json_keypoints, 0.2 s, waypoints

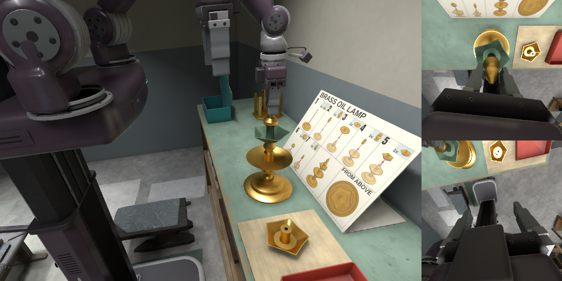R 318 -148 471, 0 0 -100, 0 -100 0, 94. L 496 3 301, 0 0 -100, -19 -98 0, 39. Base. Camera 249 -589 553, 9 87 -49, 99 -15 -8
{"right": {"points": [318.4, -148.1, 590.9, 318.2, -91.1, 470.9, 318.2, -205.1, 470.9]}, "left": {"points": [495.8, 3.2, 421.3, 490.6, -26.2, 301.4, 501.7, 31.7, 301.2]}, "base": [0.0, 0.0, 0.000]}

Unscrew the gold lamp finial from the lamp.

{"right": {"points": [318.4, -148.2, 590.9, 318.3, -91.3, 470.8, 318.3, -205.3, 470.9]}, "left": {"points": [495.6, 2.9, 421.4, 497.0, -7.3, 301.4, 494.8, 12.6, 301.3]}, "base": [-0.2, 0.0, 0.000]}
